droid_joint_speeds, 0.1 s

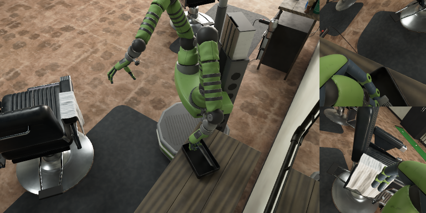R joints -41 29 2 103 -59 47 78, 550 73 977, 0 0 -100, 100 0 0, 118, tips 15 -28 141, 23 110 144, 6 110 144. L joints -57 22 -137 133 46 44 -98, 202 555 884, -27 -6 -96, -94 -21 27, 2, tips 16 -30 147, 23 -47 144, 6 -47 144. Torso joints 343. Camera 566 1235 2048, -14 -64 -75, -98 19 2

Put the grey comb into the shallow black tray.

[0.00, 0.00, 0.00, 0.00, 0.01, 0.01, -0.01, 0.00, 0.000, 0.000, 0.000, 0.000, 0.000, 0.000, 0.000, 0.000, 0.000, 0.37, -0.12, 0.39, 0.08, 0.23, -0.19, -0.27, 1.00, 0.000, 0.000, 0.000, 0.000, 0.000, 0.000, 0.000, 0.000, 0.000, -0.004]
